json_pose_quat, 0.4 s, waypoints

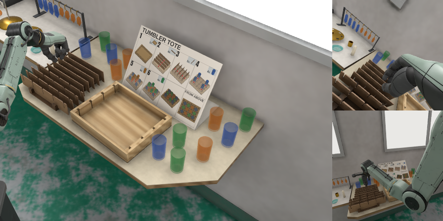R 645 -165 183, 9 -8 -99, 78 -61 12, 8, tips 20 42 148, 30 70 150, 8 70 150, -13 48 80. Base. Camera -646 -470 1160, 69 -9 -72, -10 -99 3
{"arm": {"position": [0.645, -0.165, 0.183], "rotation": [0.055, 0.898, 0.437, 0.025], "gripper": 0.008, "thumb": [0.020, 0.042, 0.148], "index": [0.030, 0.070, 0.150], "middle": [0.008, 0.070, 0.150], "ring": [-0.013, 0.048, 0.080]}, "base": [0.000, 0.000, 0.000]}

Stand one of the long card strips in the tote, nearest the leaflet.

{"arm": {"position": [0.643, -0.147, 0.106], "rotation": [0.063, 0.917, 0.394, 0.028], "thumb": [0.020, 0.043, 0.149], "ring": [-0.013, 0.049, 0.080]}, "base": [0.000, 0.000, 0.001]}
